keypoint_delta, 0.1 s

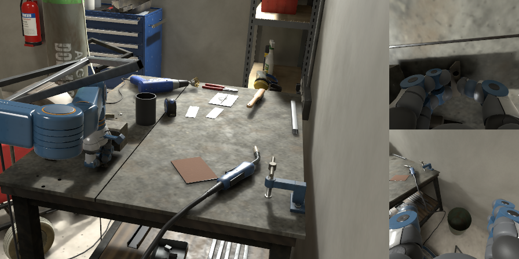R -273 332 442, 86 42 29, 32 1 -95, 115, tips 0 -72 116, 15 70 117, -15 70 117. L -255 601 1096, 2 100 7, -25 7 -96, 7, tips 0 15 106, 15 -14 108, -15 -14 109. Camera 624, 2 40 91, 100 -5 0

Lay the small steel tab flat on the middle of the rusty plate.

R500500500500500500500499500 L523496479509498535507495521t500497499i500502499m500502499
